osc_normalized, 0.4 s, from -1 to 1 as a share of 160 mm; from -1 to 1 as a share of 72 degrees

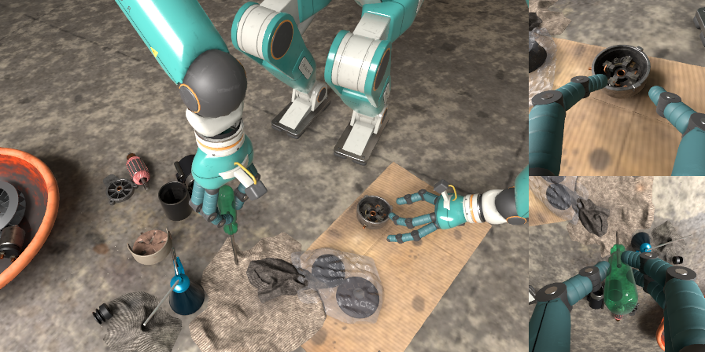R 571 76 337, 2 -2 -100, 96 -28 2, 13, tips 0 -15 145, 12 12 145, -12 18 146. L 240 284 53, 16 -82 -55, -99 -12 -12, 69, tips 0 44 145, 12 -18 146, -12 -66 146. Camera 828 325 846, -51 -36 -78, -54 84 -4

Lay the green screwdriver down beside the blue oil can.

[0.000, 0.001, 0.000, 0.000, 0.000, 0.000, 1.00, 0.000, 0.000, 0.000, 0.000, 0.010, 0.011, 0.000, 0.000, 0.000, 0.364, 0.195, 0.296, -0.004, 0.002, 0.079, -0.10, 0.000, 0.000, 0.000, 0.000, 0.000, 0.000, 0.000, 0.000, 0.000]
